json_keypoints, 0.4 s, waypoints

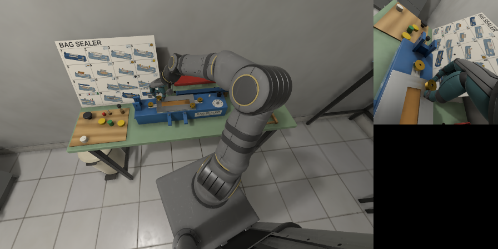R 490 44 872, 0 0 -100, 72 69 0, 15, tips 13 20 105, 13 59 105, 5 36 62. Base. Head -25 57. Camera 3 129 1374, 49 -23 -84, -42 -91 0
{"arm": {"points": [490.2, 43.9, 992.3, 477.7, 31.9, 872.3, 503.0, 56.1, 872.3], "thumb": [13.2, 19.9, 104.6], "index": [12.6, 58.9, 105.1], "middle": [4.8, 36.0, 61.8]}, "base": [0.0, 0.0, 0.000], "head": [-0.436, 0.996]}

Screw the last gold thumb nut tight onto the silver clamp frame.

{"arm": {"points": [490.2, 44.0, 992.2, 483.1, 37.3, 872.2, 497.6, 51.1, 872.2], "thumb": [13.9, 37.6, 99.9], "index": [14.6, 42.3, 100.5], "middle": [4.8, 36.5, 60.3]}, "base": [0.1, -0.5, 0.001]}
